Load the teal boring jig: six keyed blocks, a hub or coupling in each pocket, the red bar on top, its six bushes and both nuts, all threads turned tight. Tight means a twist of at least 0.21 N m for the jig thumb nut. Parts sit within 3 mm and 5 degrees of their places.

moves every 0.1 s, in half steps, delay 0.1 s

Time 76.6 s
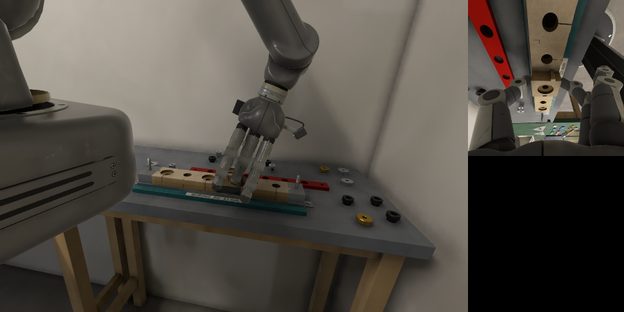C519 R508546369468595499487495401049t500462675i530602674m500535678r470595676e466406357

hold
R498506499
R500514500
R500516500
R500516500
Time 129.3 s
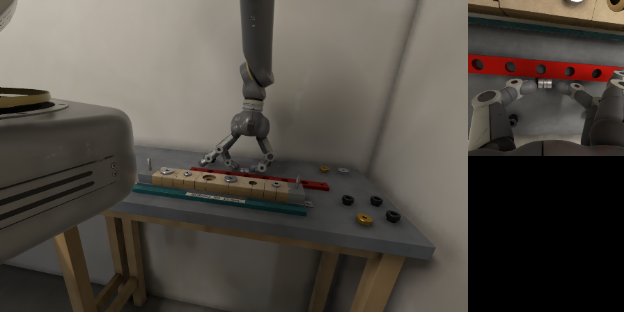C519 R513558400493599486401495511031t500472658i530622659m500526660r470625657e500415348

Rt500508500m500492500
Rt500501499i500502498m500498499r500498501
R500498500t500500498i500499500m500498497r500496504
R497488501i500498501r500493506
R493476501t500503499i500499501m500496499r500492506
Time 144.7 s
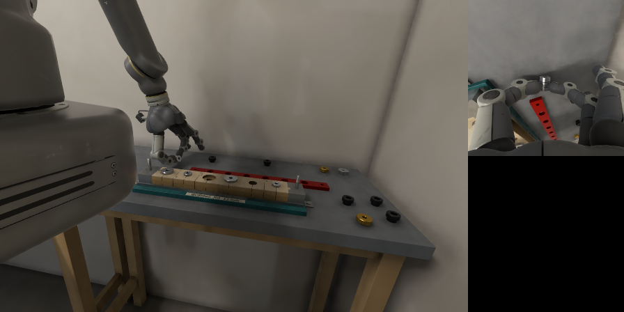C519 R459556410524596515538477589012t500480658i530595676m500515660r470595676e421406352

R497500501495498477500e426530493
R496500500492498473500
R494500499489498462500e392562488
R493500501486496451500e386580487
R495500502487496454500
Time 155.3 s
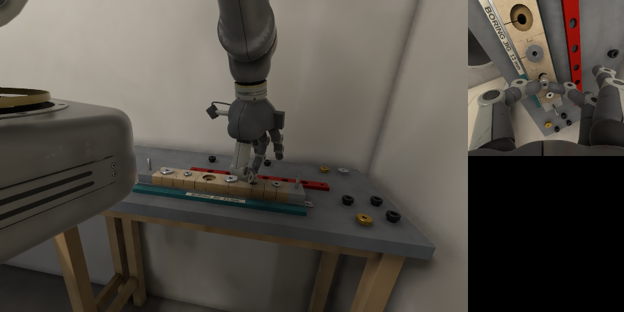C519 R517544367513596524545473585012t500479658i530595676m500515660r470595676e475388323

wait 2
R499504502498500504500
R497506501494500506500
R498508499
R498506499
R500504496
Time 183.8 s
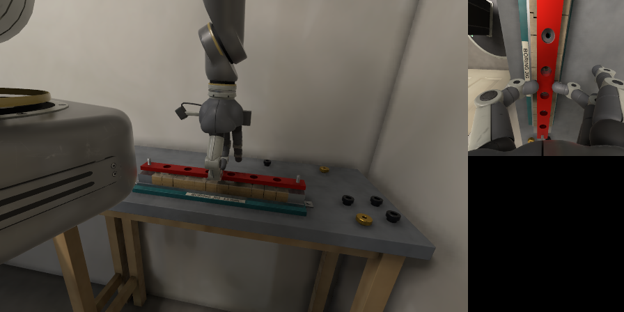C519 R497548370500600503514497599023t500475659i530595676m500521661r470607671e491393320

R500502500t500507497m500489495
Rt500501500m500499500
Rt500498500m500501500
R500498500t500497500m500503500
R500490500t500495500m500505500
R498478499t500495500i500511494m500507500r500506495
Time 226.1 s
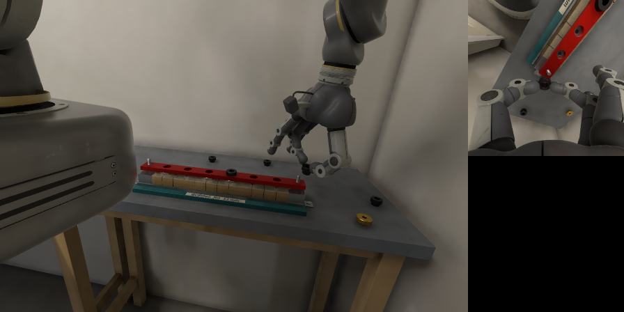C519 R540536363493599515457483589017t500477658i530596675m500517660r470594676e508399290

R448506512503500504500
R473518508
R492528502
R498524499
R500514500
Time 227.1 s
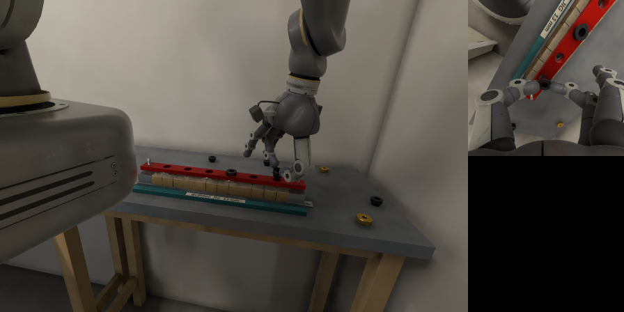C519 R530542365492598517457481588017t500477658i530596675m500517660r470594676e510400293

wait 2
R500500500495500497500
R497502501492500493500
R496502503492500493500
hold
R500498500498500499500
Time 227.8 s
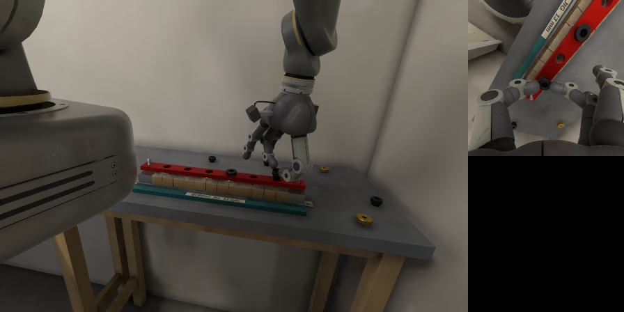C519 R530542365495599512456487589017t500477658i530596675m500517660r470594676e507398298

R500500500498500499500
R500502500
R500504500
R500506500
R500506500
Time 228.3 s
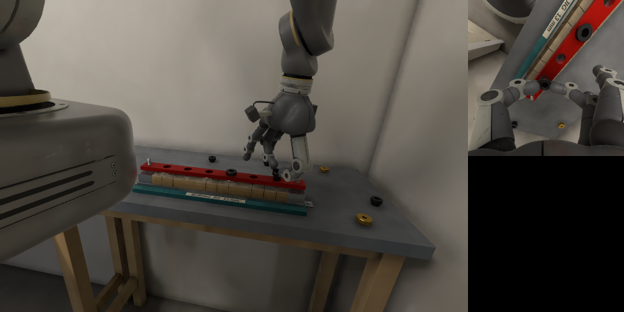C519 R530543365496599512456488589017t500477658i530596675m500517660r470594676e508398299

R500506500496500498500
R500504500493500496500
R499504502487500495500
R498504504482500492500
R497504505484500491500
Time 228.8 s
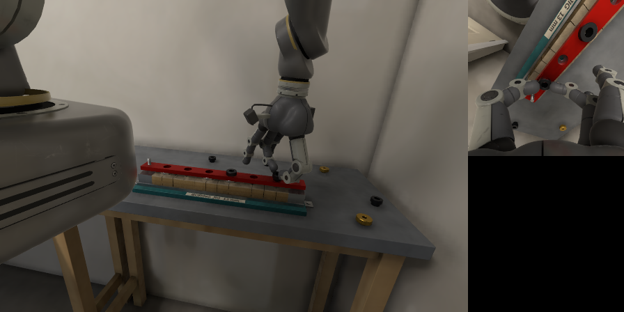C519 R530544365499600504456496590017t500477658i530596675m500517660r470594676e506398307

R498502504489500494500
R500500500495500497500
R500500500
hold
hold
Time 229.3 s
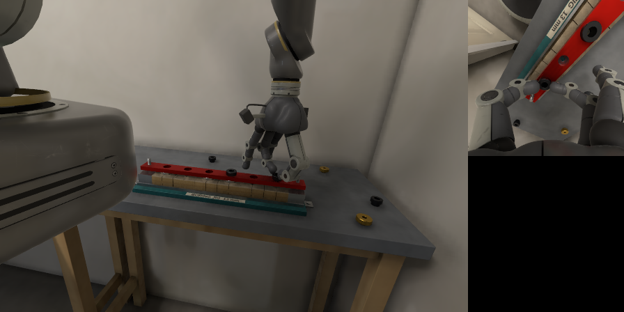C519 R530545366503600497456504590017t500477658i530596675m500517660r470594676e505398311

R500502500t500503498m500496498
Rt500500499m500499500
Rt500498500m500502500
R498496499t500497500m500503500
R498488499t500495500i500504498m500507500r500504498e499496490
R503482499i500514492m500507500r500516492
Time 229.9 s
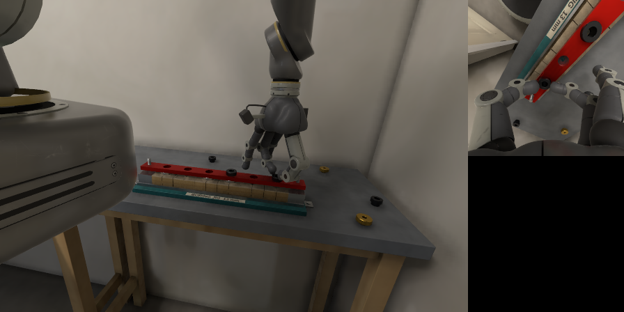C519 R530545366503600497456504590021t500475658i530596675m500519660r470595676e505398310

R516480500t500498500i500517491r500517491
R534482500i500520487r500516490
R563492503502500501500i500515489r500513490
R587504500i500510492r500512490
R603514500503502504500i500506495
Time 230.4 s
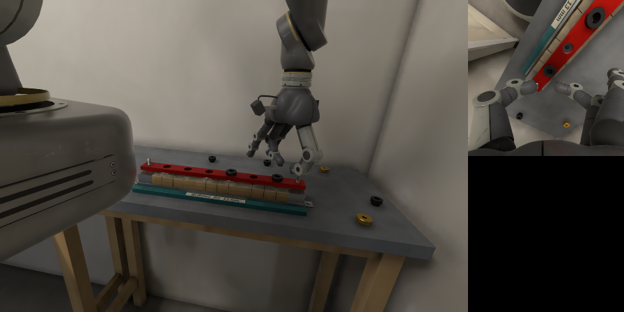C519 R540541366502600498456503590030t500472658i530620661m500525660r470618663e509401307

R608518503504502502500r500505496
R609520501504502500500
R606520502504500500500i500501499
R607520500504500502500e555562491
R607520500e551564494
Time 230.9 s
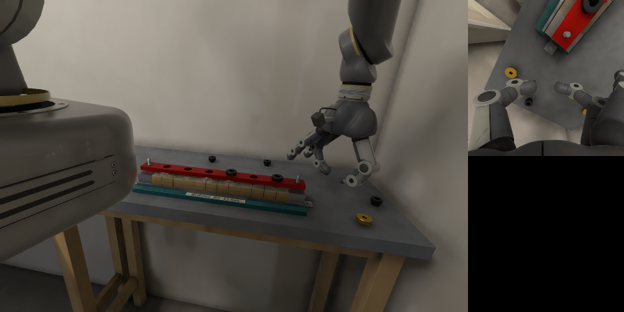C519 R570546367499600501457499590030t500472658i530624657m500525660r470625657e525416305

R595522502503502499500
R579524502503502499500
R554524502
R533520502
R515514502
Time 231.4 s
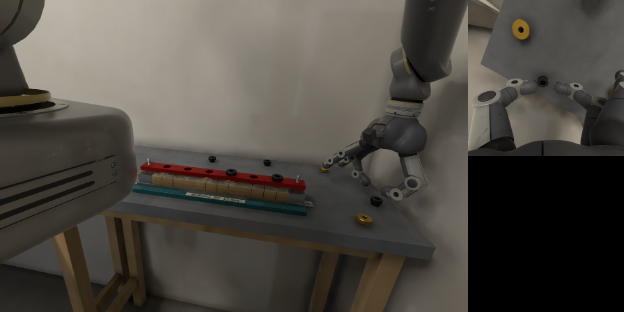C519 R592552367498600503458497591030t500472658i530624657m500525660r470624657e535430307

R503510499501500498500
R500506500
R500502500
hold
hold
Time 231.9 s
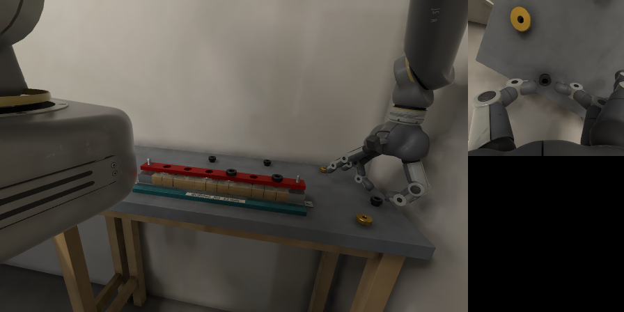C519 R593554367499600503458497591030t500472658i530624657m500525660r470624657e535431307

hold
R500508500
R499516502
R499516502
R500512500
hold
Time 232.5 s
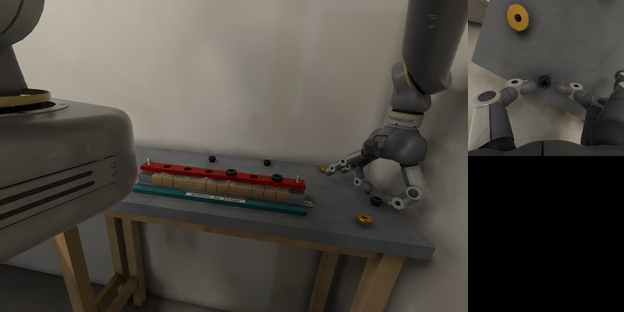C519 R593557367499600503458497591030t500472658i530624657m500525660r470624657e536433307

hold
hold
Rt500505500m500496500
Rt500512500m500489500
Rt500502499i500499501m500497499r500499501
Rt500501500i500501500m500498500r500500499
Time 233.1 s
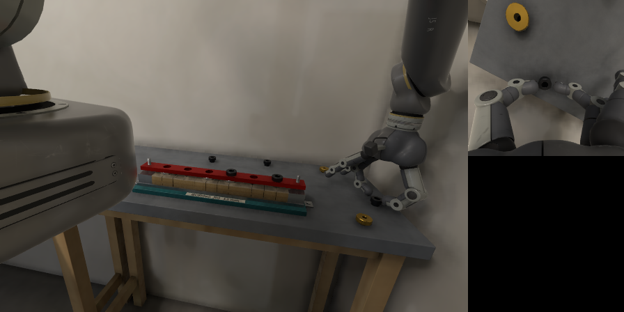C519 R593558367499600503458497591019t500478658i530624657m500520660r470624657e536433307

Rt500499499i500500501m500497499r500499500
Rt500501499i500496504m500494498r500497503
Ri500493506r500496504
Rt500503498i500493506m500495498r500493506
Rt500504498i500495504m500494498r500492506
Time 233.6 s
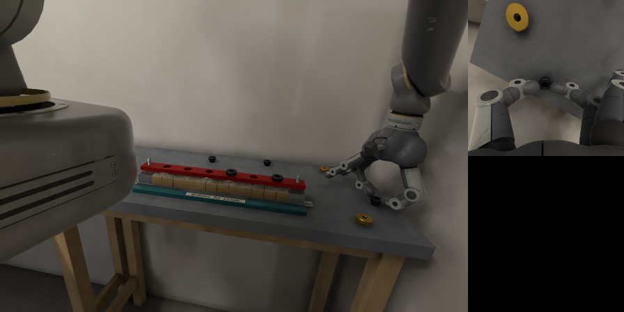C519 R593558367499600503458497591018t500476658i530619662m500518660r470621660e536433307

Ri500496503m500493497r500492506
R500496500t500505498i500496503m500492497r500492506
R500482500i500497502r500492505
R500464500i500498502r500492505
R497452501i500498501m500492496r500492505
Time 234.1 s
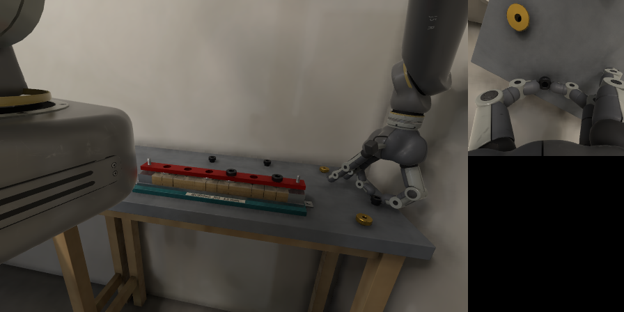C519 R593555367499600503458497591018t500477658i530609669m500518660r470608669e535431307

R488450500r500492505
R463456500502500501500i500497501
R436464501504500502500i500495503
R407470499505500503500i500494503
R391474499505502503500i500494503e456438469
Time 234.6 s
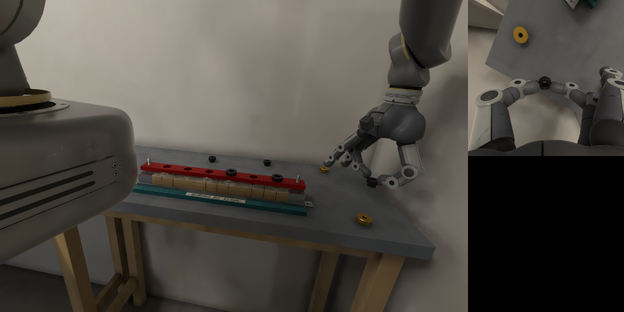C519 R585544367498600505458495591018t500477658i530605671m500518660r470599675e529421304

R383476502507502504500
R383476502507502504500i500495502
R383478502506502506500
R383478502508502507500i500496502
R384478500508502507500
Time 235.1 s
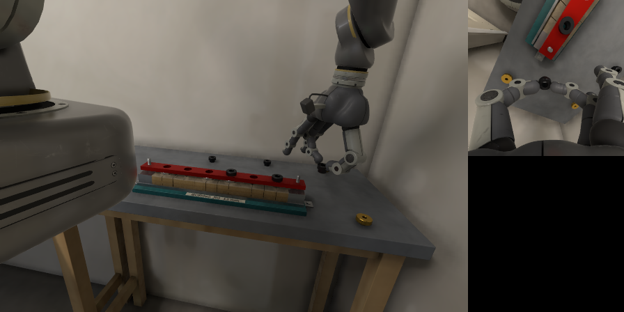C519 R550537367496599512460488591018t500477658i530597675m500518660r470599675e511401296

R384478500506502506500
R392484502507500504500
R406492501505500503500
R432506499503500504500
R458518502503500504500
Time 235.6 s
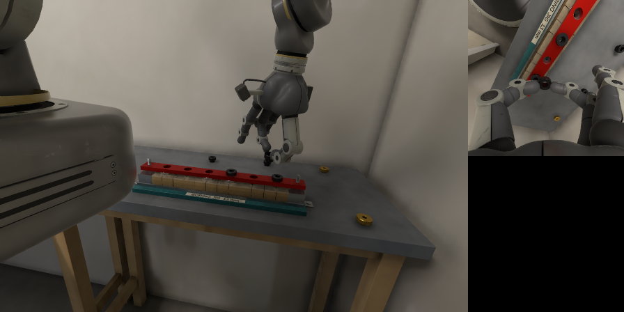C519 R521533367494598517462482591018t500477658i530595676m500518660r470599675e497392295

R480532503
R496538500
R500530500
R502516501
R500506500
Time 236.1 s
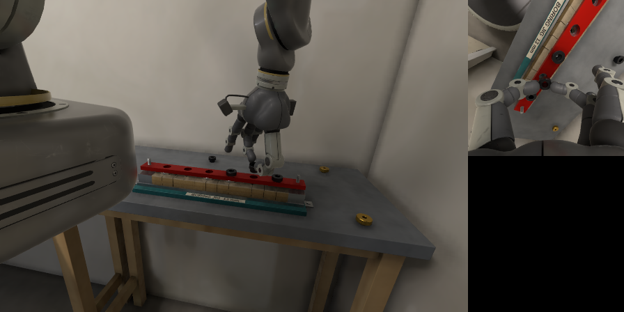C519 R517541367492598518462480590018t500477658i530595676m500518660r470599675e502395298

R500504500
hold
hold
hold
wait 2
R500504500
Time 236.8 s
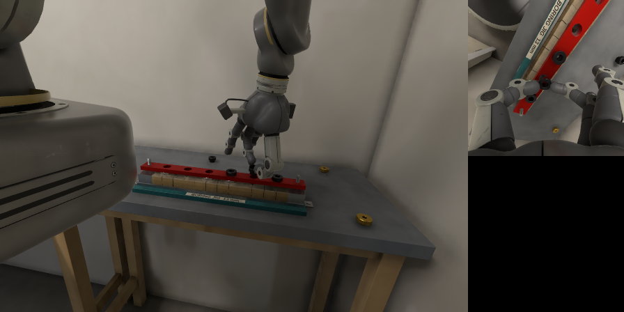C519 R517542367493598518462480590018t500477658i530595676m500518660r470599675e503395299

R500508500
R500508500
R501506498
R501506498496500498500
R500504500493500496500
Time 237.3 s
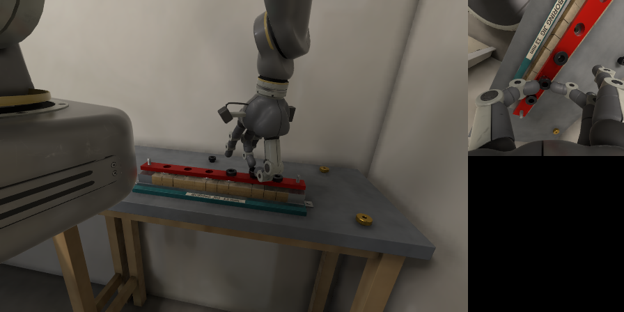C519 R517544367493598517462481590018t500477658i530595676m500518660r470599675e503396300

R498504504485500494500
R498504504479500493500
R500502504483500493500
R498502504491500495500
R499500502495500497500
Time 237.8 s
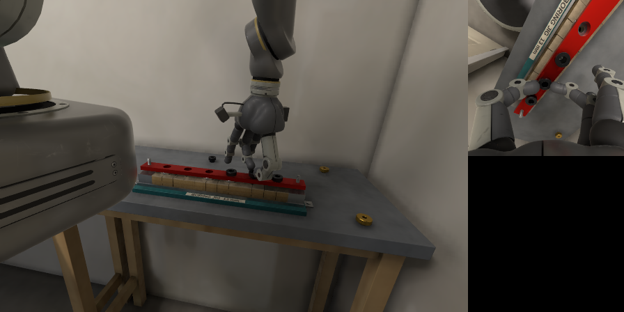C519 R517545368498600504461495592018t500477658i530595676m500518660r470599675e500395311

R500500500
hold
hold
Rt500504499m500493497
R500502500t500501500m500498499
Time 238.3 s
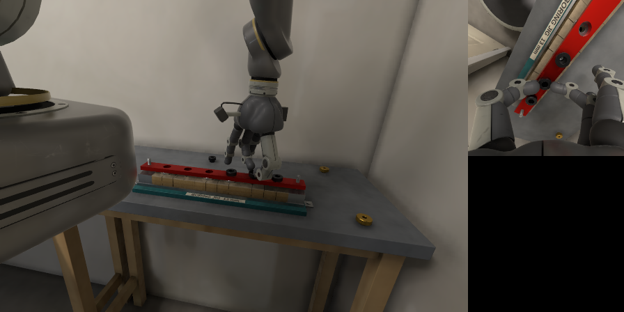C519 R517545368499600503461497592018t500476658i530595676m500518660r470599675e499395312

Rt500499500m500501500
R500498500t500498499m500503500
R500488500t500496499m500504500
R500480504t500495500i500512494m500507500r500511494
R506482522500494500500t500497500i500518490r500515491
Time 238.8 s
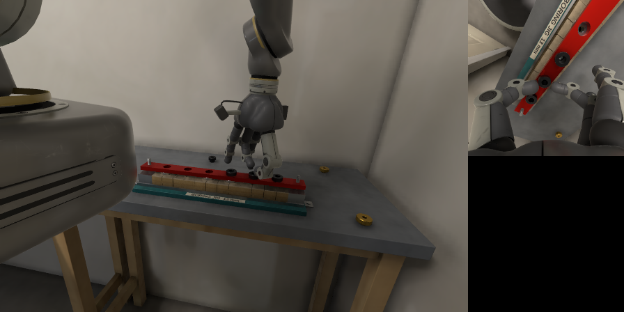C519 R517543368499600503461497592025t500473658i530598675m500522660r470602673e498394311

R514488544500484500500t500499500i500518489r500512492
R523500574500468500500i500515490r500507495e542534523
R529510596500452500500i500512490r500512490
R533516605500444500500i500509493
R532520607500440500500
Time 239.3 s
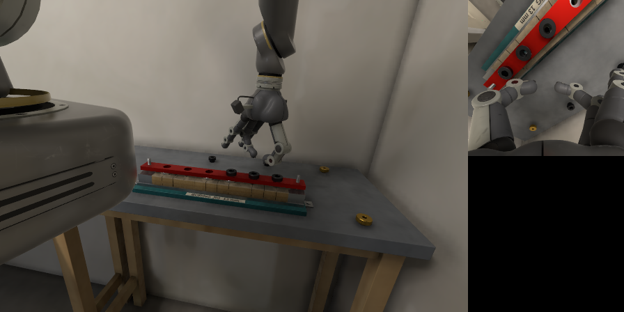C519 R523543389498600502431497573030t500472658i530622659m500525660r470619662e509405319

R532522607500440500500
R532522607501442498500i500501499r500505496
R530524599503446499500
R526526585503454499500
R519524561501472498500r500501499
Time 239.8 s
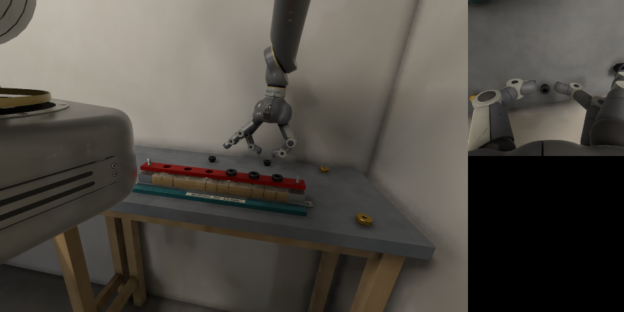C519 R531550417496600500404496528030t500472658i530625657m500525660r470624657e520425336

R511522538501486498500
R505516516
R503510504
R500506500
R500504500
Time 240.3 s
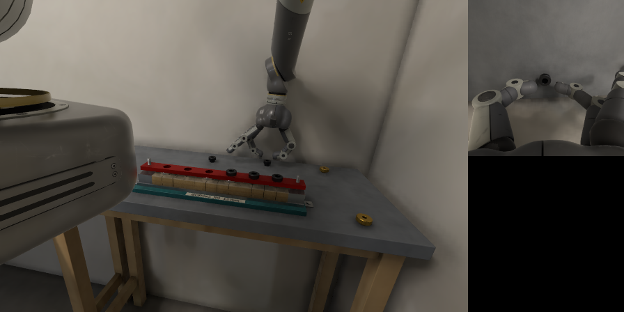C519 R533554422496600500402496522030t500472658i530625657m500525660r470625657e520431341

hold
hold
hold
R500508500
R500514500
R500516500
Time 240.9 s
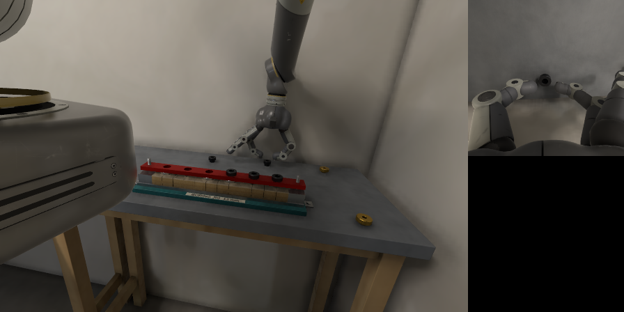C519 R533556422497600500402497522030t500472658i530625657m500525660r470625657e521432341

R500512500
R500506500
hold
hold
Rt500504500m500495500
Rt500512500m500489500
